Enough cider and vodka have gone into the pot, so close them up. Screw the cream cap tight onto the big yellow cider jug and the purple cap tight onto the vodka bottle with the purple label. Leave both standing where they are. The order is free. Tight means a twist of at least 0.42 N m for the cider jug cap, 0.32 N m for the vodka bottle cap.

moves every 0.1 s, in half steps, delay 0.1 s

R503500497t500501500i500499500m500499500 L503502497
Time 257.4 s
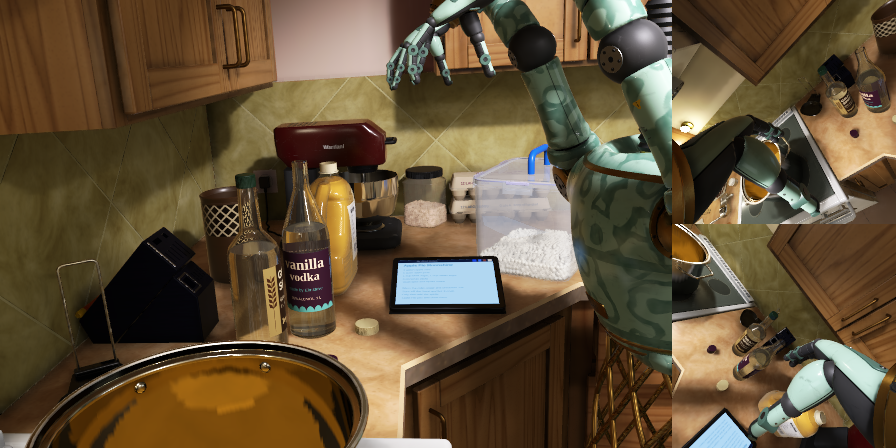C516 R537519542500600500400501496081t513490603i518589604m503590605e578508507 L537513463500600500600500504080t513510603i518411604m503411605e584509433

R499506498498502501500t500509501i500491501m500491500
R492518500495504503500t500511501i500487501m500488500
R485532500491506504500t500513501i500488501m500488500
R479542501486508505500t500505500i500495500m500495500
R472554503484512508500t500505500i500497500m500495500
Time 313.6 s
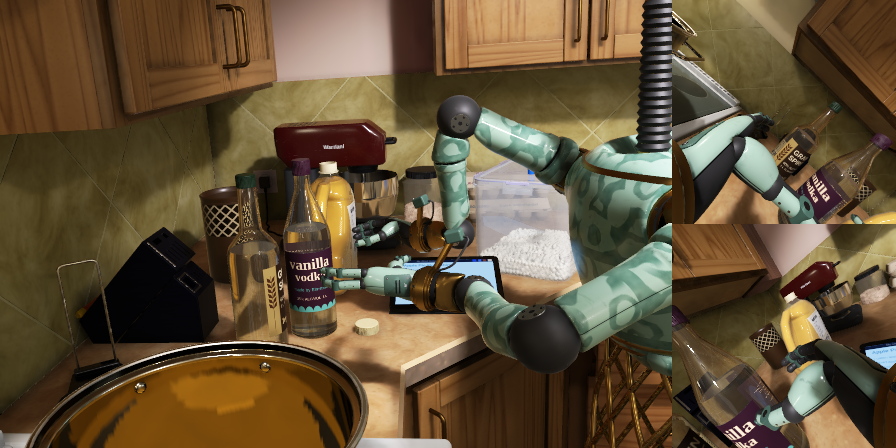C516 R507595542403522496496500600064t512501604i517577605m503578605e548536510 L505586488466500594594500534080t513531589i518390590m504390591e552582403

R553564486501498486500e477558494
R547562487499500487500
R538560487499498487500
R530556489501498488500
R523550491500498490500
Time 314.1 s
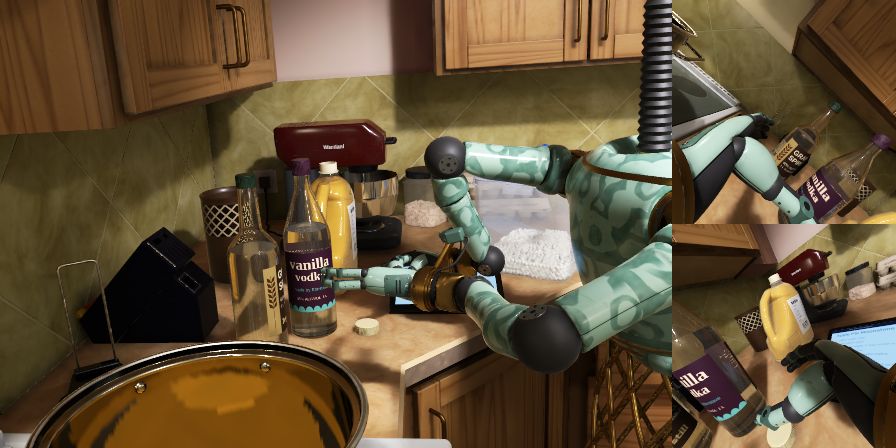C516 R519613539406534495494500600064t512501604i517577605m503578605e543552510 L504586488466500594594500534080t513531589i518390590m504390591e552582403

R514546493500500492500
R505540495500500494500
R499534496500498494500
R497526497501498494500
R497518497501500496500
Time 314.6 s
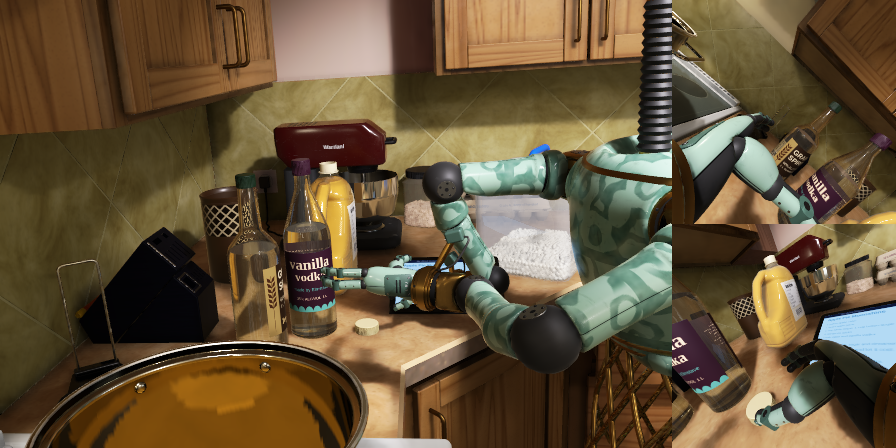C516 R519623538408540494493500600064t512501604i517577605m503578605e543561510 L505586488466500594594500534080t513531589i518390590m504390591e552582403

R499512498
hold
hold
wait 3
R500500500
hold
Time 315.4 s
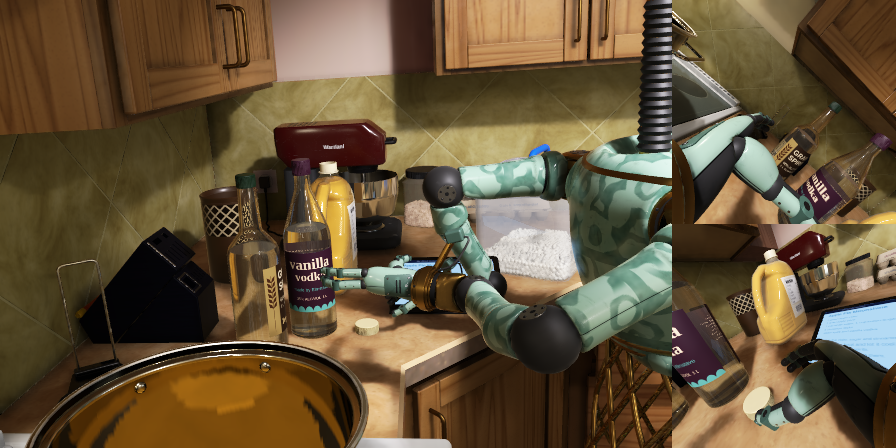C516 R519625538409540494493500600064t512501604i517577605m503578605e543562510 L505586488466500594594500534080t513531589i518390590m504390591e552582403

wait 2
Rm500499500
Rt500498501i499503501m500491499
Rt500494500i497507500m501473487
Rt500491500i496510499m502462468
Rt501491499i497508498m502470462
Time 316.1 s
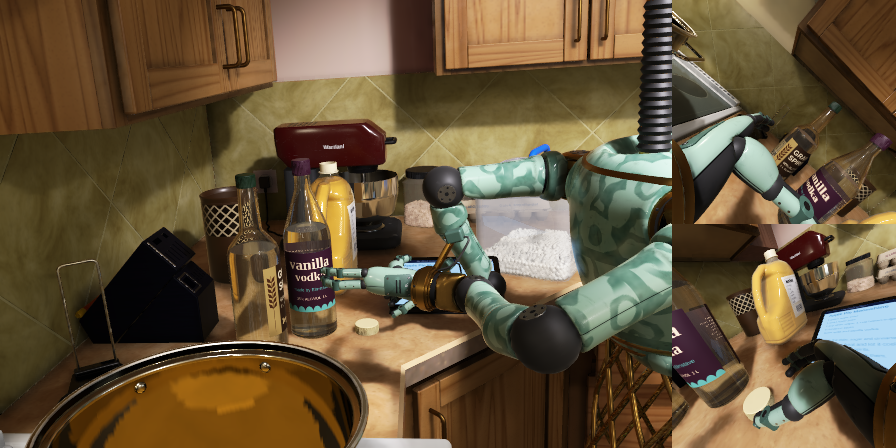C516 R519625538409540494493500600060t512495604i515584605m504551593e543562510 L505586488466500594594500534080t513531589i518390590m504390591e552582403

Rt500494499m501485473
hold
Rm500499494
hold
R499502498t500507501i499495500
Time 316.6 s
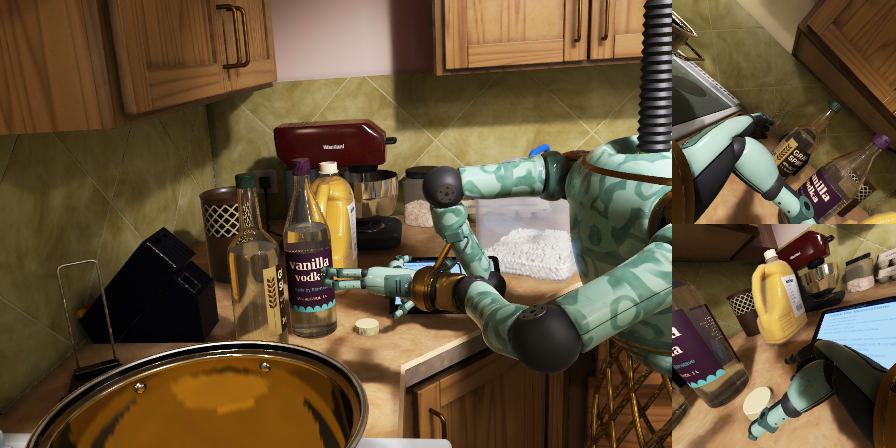C516 R519625538409540494493500600059t513490603i513586605m505537564e543562510 L505586488466500594594500534080t513531589i518390590m504390591e552582403

R488508497t500511501i499495500
R480514497t500508501
R474520498t500505500
R472522497t500503500
R474520496t500502500
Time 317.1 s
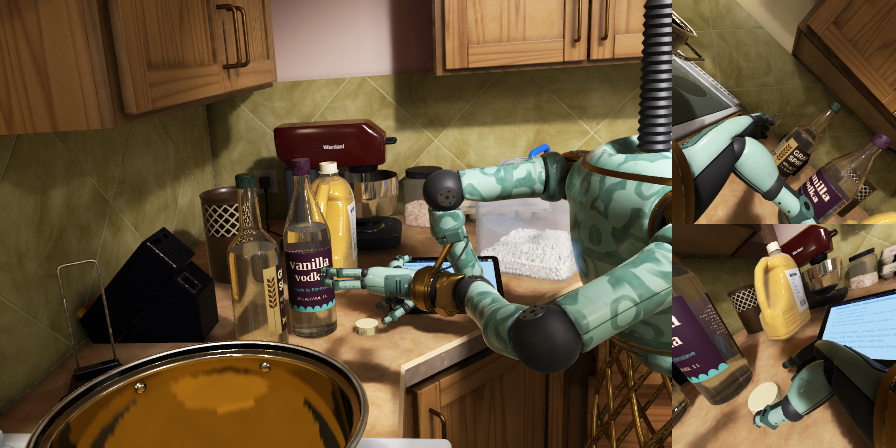C516 R512630538409540494493500600044t513500604i512578607m505537563e543564510 L504586488466500594594500534080t513531589i518390590m504390591e552582403

R476518496t500509501i500498501m500500499
R482516498t500501500i500505498
R486512497t500499500i500503498
R490508498i500503498
R496506499i500498500
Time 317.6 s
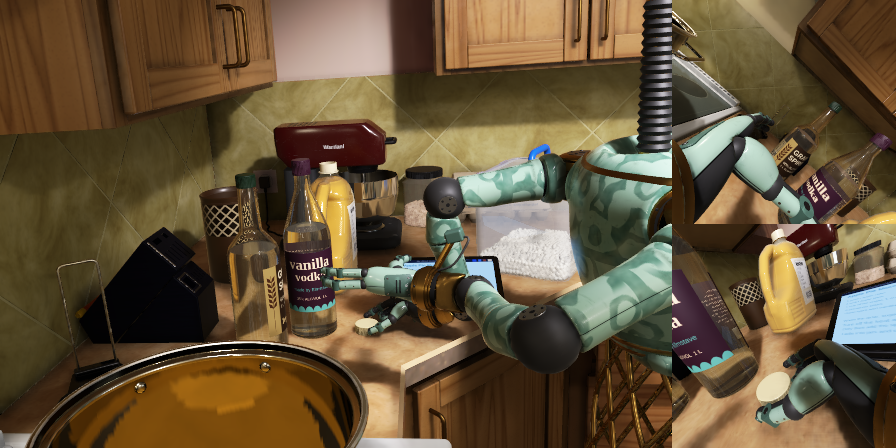C516 R507634537409540494493500600043t513502605i513580605m505537562e543567510 L505586488466500594594500534080t513531589i518390590m504390591e552582403

Rt501514500i501487501m500500499
Rt500499500i500498500m500500501
Rt500507500i500492500m500500499
Rt500493499i500505499m500500501
Rt500501499i500498499
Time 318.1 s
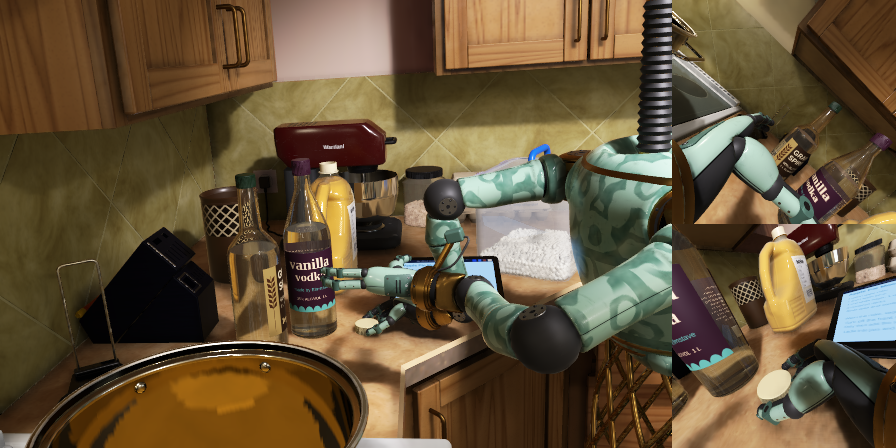C516 R506634537409540494493500600035t513507605i513572606m505537562e543567510 L505586488466500594594500534080t513531589i518390590m504390591e552582403

Rt500502500i500497500
hold
Rt500505500i500495500
Ri500496500
Rt500504500i500496500
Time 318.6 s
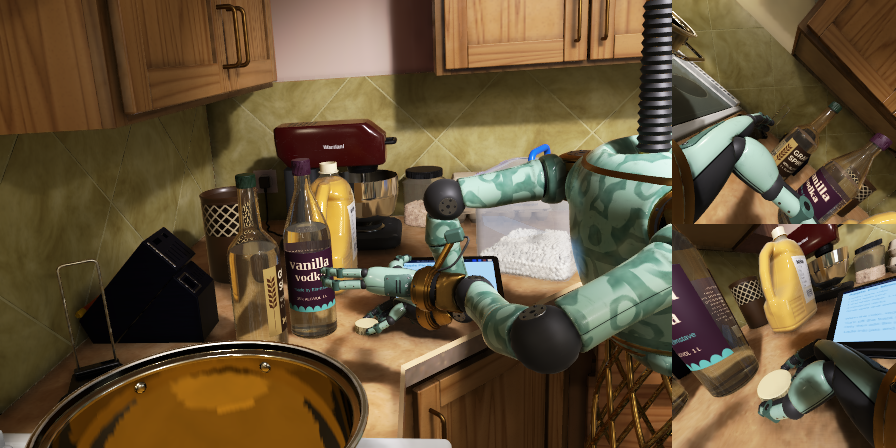C516 R506634537409540494493500600030t513509605i513568606m505537562e543567510 L505586488466500594594500534080t513531589i518390590m504390591e552582403

Rt500504500i500495500
Rt500502500i500497500
Rt500507499i501492499m500500498
Rt500513498i501487498m500500497
R502492499t500514498
R505480497t501515498i501485497m500500497e498482491
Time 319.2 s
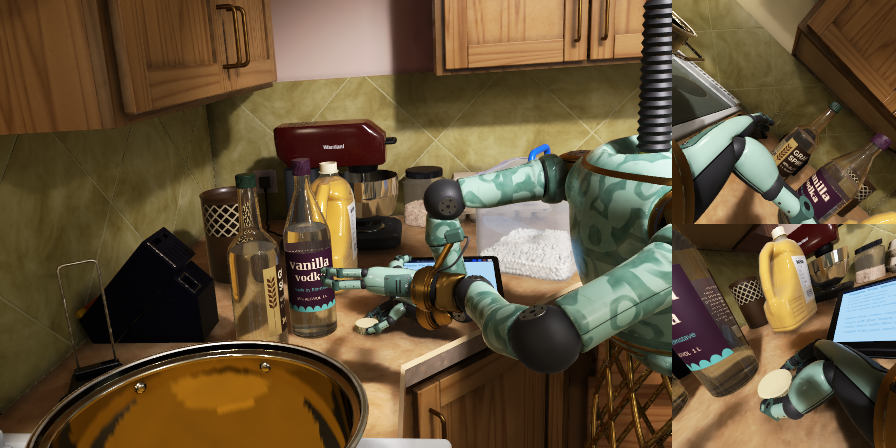C516 R506634537409540494493500600026t513512604i513565605m505537560e543566510 L505586488466500594594500534080t513531589i518390590m504390591e552582403

R508466502m500500497
R507452512
R506440526500502500500m500500497
R506432543500504500500
R506428557500506500500
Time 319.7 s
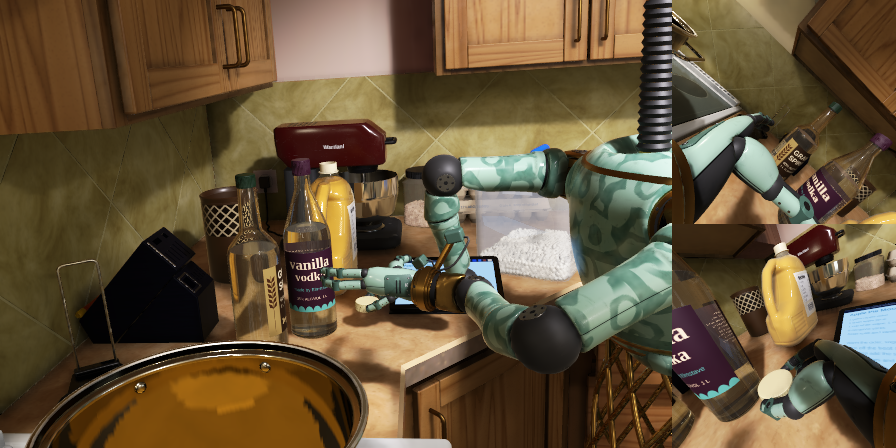C516 R507622542409541495494500600026t513512604i512565605m505537556e543557511 L505586488466500594594500534080t513531589i518390590m504390591e552582403

R506426567500508500500m500500498
R504428573500508502500e522438528
R503430577501506502500
R503432579502508500500m500501498
R502432581502508500500
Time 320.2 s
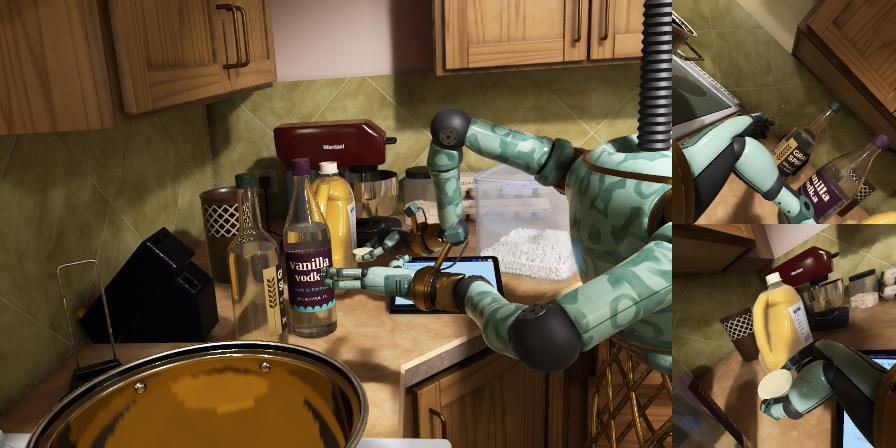C516 R507601565409541501501500600026t513512604i512565605m505537554e550535522 L505586488466500594594500534080t513531589i518390590m504390591e552581403

R500434581500508500500
R502436583500508502500
R502436583501508502500
R502436583502508500500e528484528
R501438579502506500500e526492527
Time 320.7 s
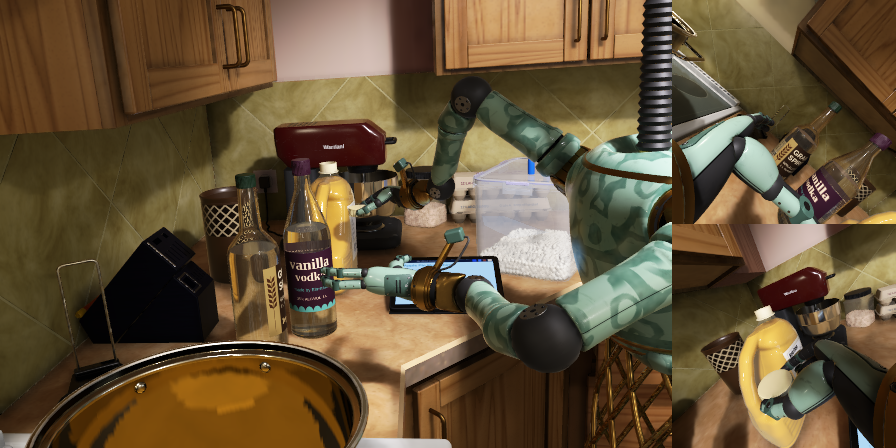C516 R507583589409541507508500600027t513512604i512565605m505538552e561525532 L505586488466500594594500534080t513531589i518390590m504390591e552581403

R502442575502506500500
R501446570500508500500
R500448564500506502500
R502454558501506502500
R503458552502506500500
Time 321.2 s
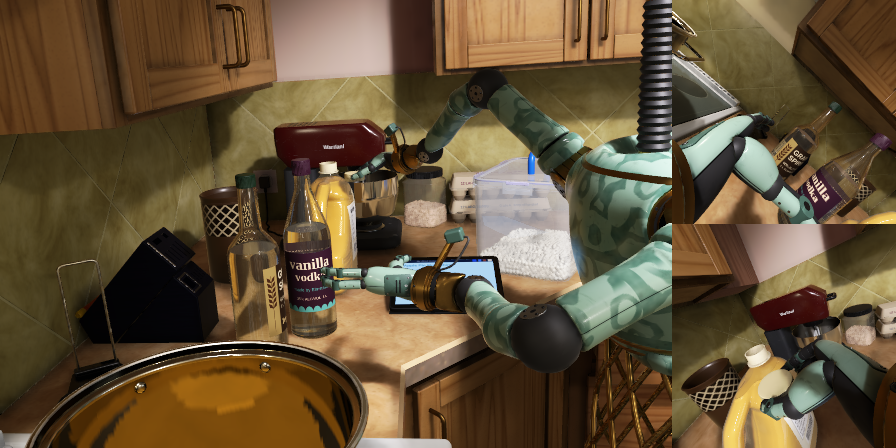C516 R506570607409541511512500599027t513512604i512565605m505538552e568524539 L505586488466500594594500534080t513531589i518390590m504390591e552582403

R501464544
R501468537500504502500
R502472533
R503476528502502500500
R503480519502502500500
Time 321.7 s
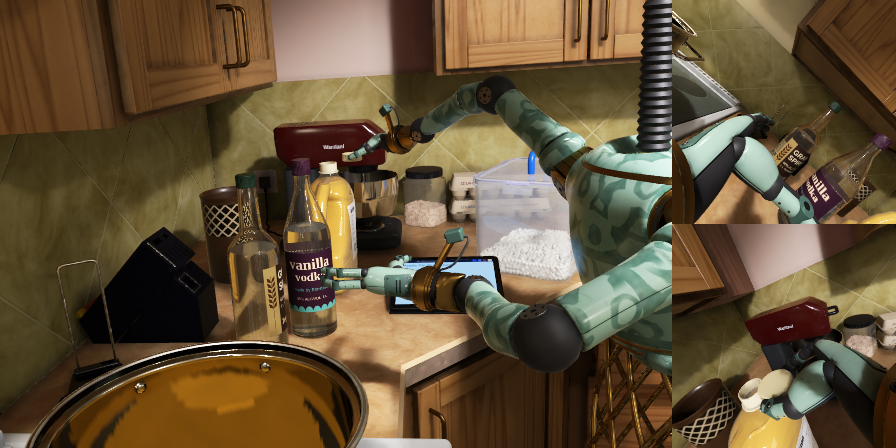C516 R506561620410541514516500599027t513512604i512565605m505538552e574527548 L505586488466500594594500534080t513531589i518390590m504390591e552582403

R503484513
R505490505500502500500
R504494499
R503498495
hold
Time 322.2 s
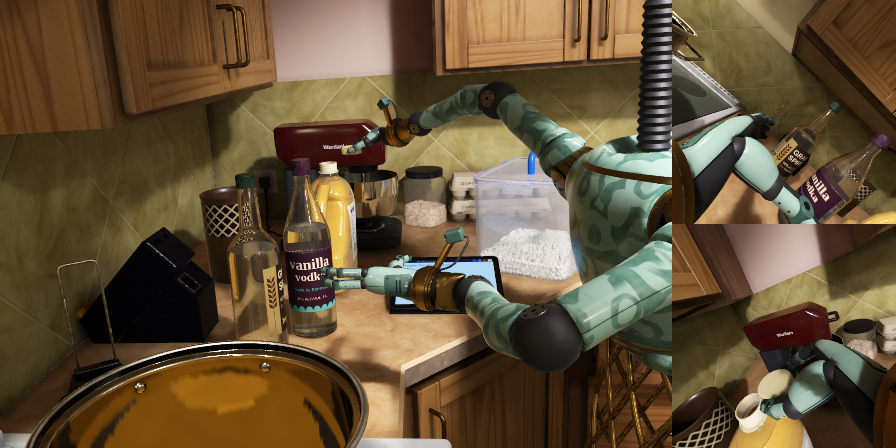C516 R505559623410541516517500599027t513512604i512565605m505538552e576530551 L505586488466500594594500534080t513531589i518390590m504390591e552582403

hold
hold
hold
R506500493
R506498491
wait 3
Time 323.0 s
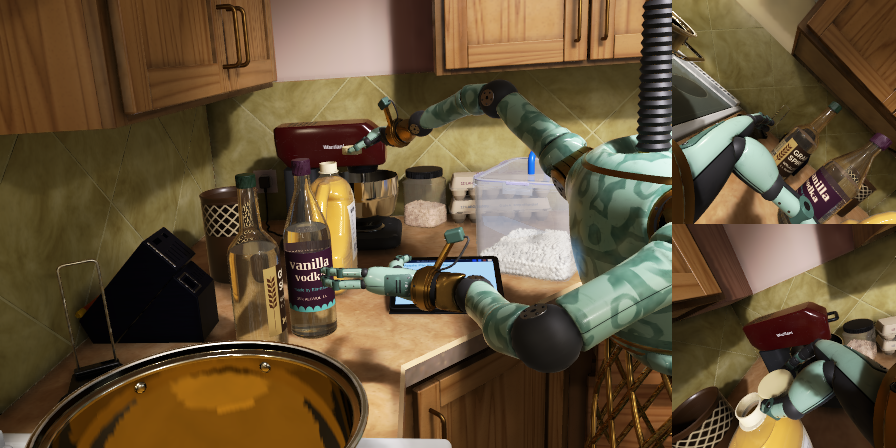C516 R506559623410541516517500598027t513512604i512565605m505538552e576530551 L505586488466500594594500534080t513531589i518390590m504390591e552582403

R495502495
R485502494
R479502495500502500500
R475504494
R471504493502502500500
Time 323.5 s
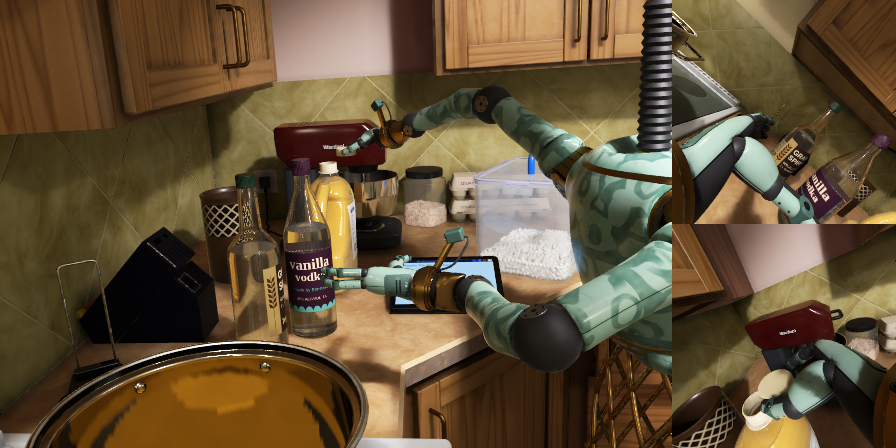C516 R500559623410541516518500598027t513512604i512565605m505538552e571533550 L504586488466500594594500534080t513531589i518390590m504390591e552582403

R471502493
R473502493
R479502493500502500500
R485506492
R490512491
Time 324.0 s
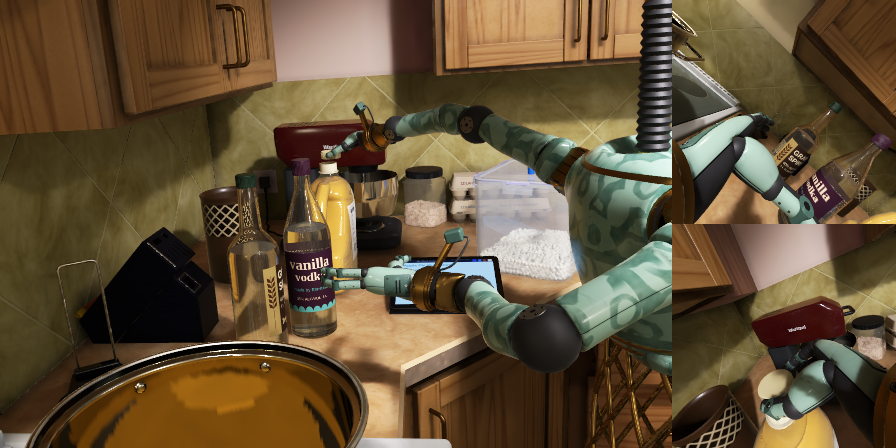C516 R492561623411541518520500598027t513512604i512565605m505538552e565543550 L504586488466500594594500534080t513531589i518390590m504390591e552582403

R498516491500502502500
R506516491
R509514490
R509512490
R508512492t498515498
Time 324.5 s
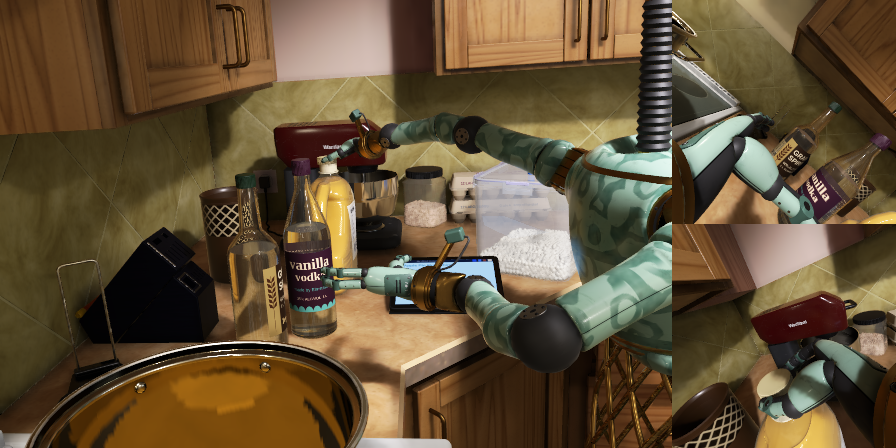C516 R491564623410540519521500598026t517513605i513565605m505538552e563546550 L505586488466500594594500534080t513531589i518390590m504390591e552582403

R506512491t495514498
hold
Rt492513498
R508502494t497515498
hold
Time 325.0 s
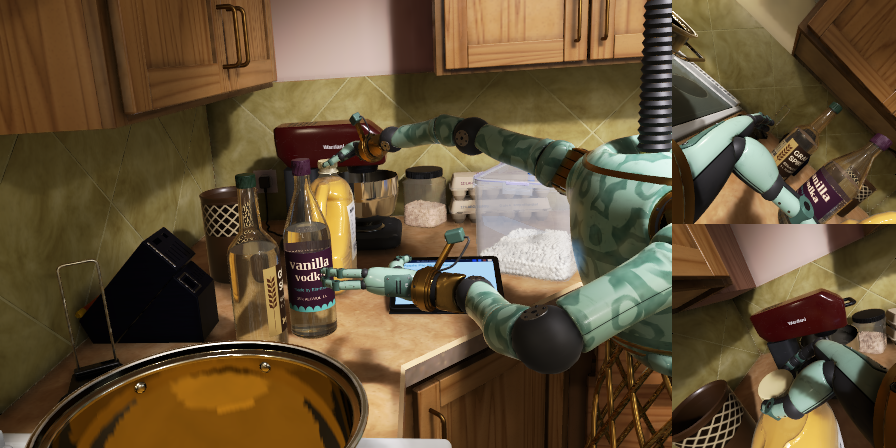C516 R491566622410540519521500598027t512512605i512565605m505538552e563546550 L505586488466500594594500534080t513531589i518390590m504390591e552582403

hold
R506502493500512498500
R506502491500526498500
R506500491500530500500
R506500491500528500500
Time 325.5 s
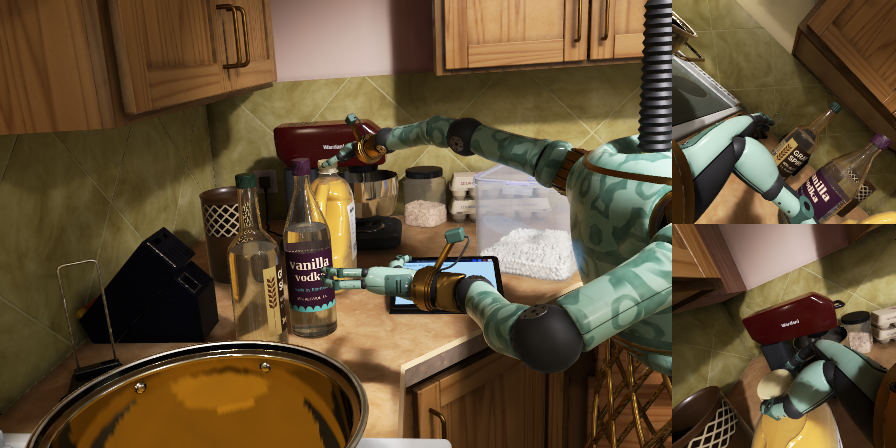C516 R491566622414541532535500594027t512511605i513564605m505538552e558547545 L504586488466500594594500534080t513531589i518390590m504390591e552582403

R506500493502518500500
Rt501516497i502487498
hold
hold
Rt500512499i501490499
Rt500504500i500497500
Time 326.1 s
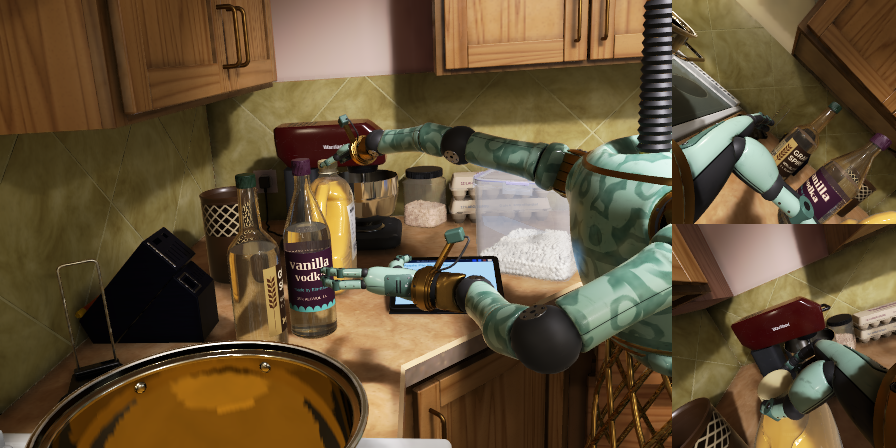C516 R491566622417540538542500591028t512511605i513564605m505538552e556549544 L505586488466500594594500534080t513531589i518390590m504390591e552582403

R508500494t500499500i500501500
Rt500498500i500502500
R508498494500500500500t500497500i500504500
R508498494t499497500i499505500
Rt500495500i500507500m500499504
Ri500506500m500500505
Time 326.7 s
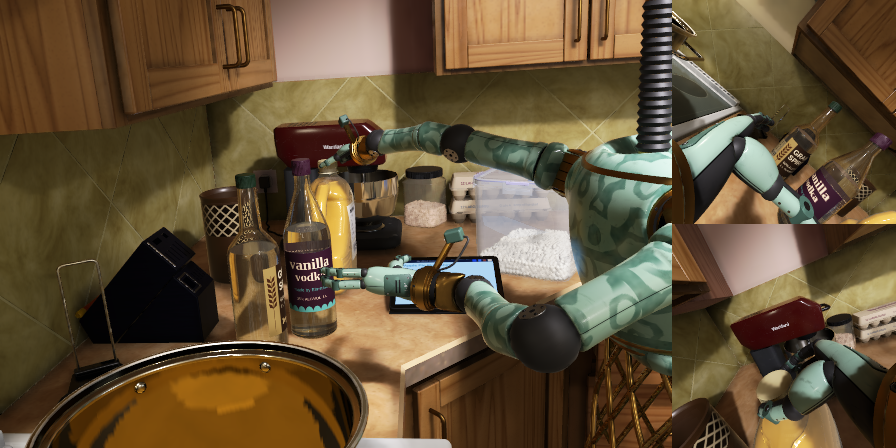C516 R491566623417541538542500591034t512506605i513569605m505538553e556548543 L504586489466500594594500534080t513531589i518390590m504390591e552582403

Rt500498500m500500505
Rm500500505
Rt500501500m500500504
Rm500499504
R510498492500498502500
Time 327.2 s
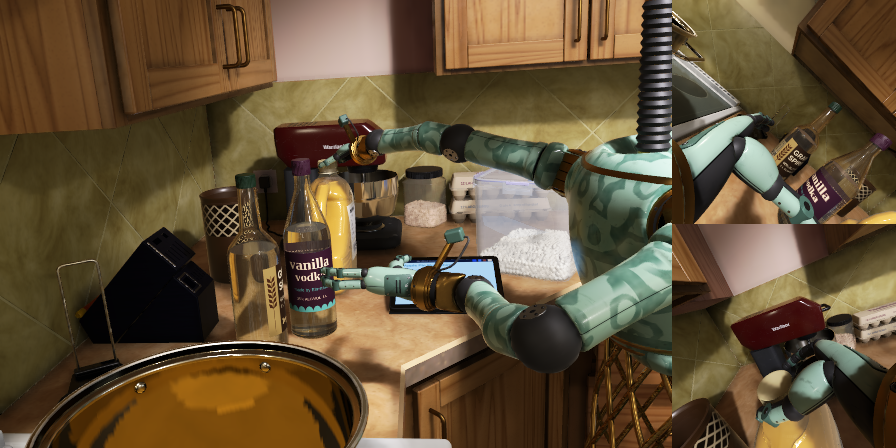C516 R491566622417541538542500591039t513504605i513574605m505537561e556548543 L505586488466500594594500534080t513531589i518390590m504390591e552582403

R516498494504488509500
R520498493509478515500
R518498494508474518500
R513502497505472520500
R508504500505472520500e519524530
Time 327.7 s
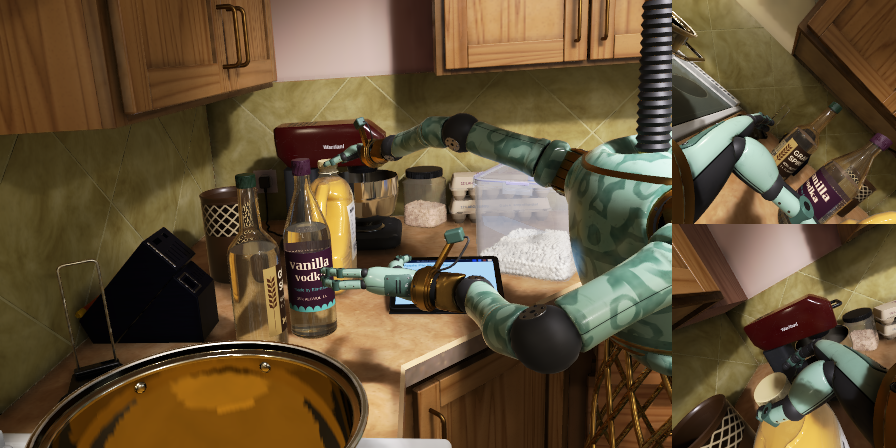C516 R493566622406527523524500597038t513504605i513574605m505536562e559543544 L505586488466500594594500534080t513531589i518390590m504390591e552582403

R506504500503474519500
R499506498503472521500
R496502499503474521500
R503500497501486511500
R508498492
